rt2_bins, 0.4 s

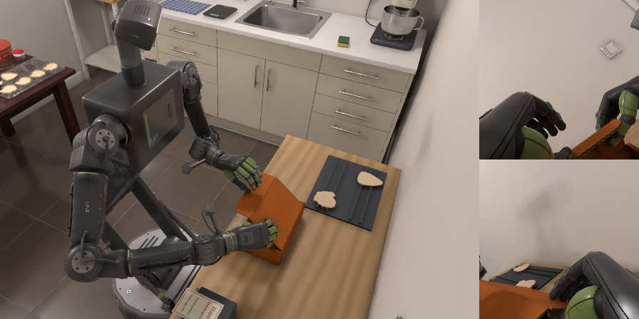R 509 -91 128, 5 86 -51, 90 18 39, 7, tips 13 34 124, 21 53 123, 4 59 124, -12 63 122, -26 62 110. L 429 -28 182, 80 -18 -58, -56 13 -82, 24, tips 15 -31 123, 21 -70 125, 4 -70 125, -13 -70 121, -27 -72 110. Base. Camera 724 -776 1012, -30 68 -66, 90 43 3

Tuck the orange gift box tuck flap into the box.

0 128 128 128 128 128 128 255 128 129 128 128 127 128 128 128 128 128 128 128 127 127 128 133 127 111 132 146 128 123 129 138 128 128 126 128 128 125 128 128 126 128 128 124 128 128 128 128
